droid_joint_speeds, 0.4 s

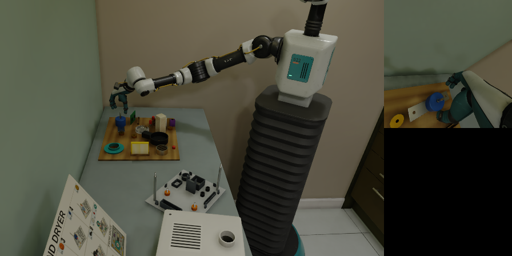R joints 12 59 60 20 -75 77, 320 -772 103, -1 0 -100, -11 -99 0, 66, tips 15 6 124, 24 87 125, 6 87 125, -10 40 66, -21 39 59. Torso joints 433. Base. Camera 1354 149 761, -79 -39 -48, -48 88 8

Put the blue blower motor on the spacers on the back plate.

[0.07, -0.17, -0.22, -0.18, 0.20, 0.00, 0.31, 0.000, 0.000, 0.000, 0.000, 0.000, 0.000, 0.000, 0.000, 0.000, 0.000, 0.000, 0.000, 0.000, 0.000, 0.000, 0.000, 0.000, 0.000, 0.000]
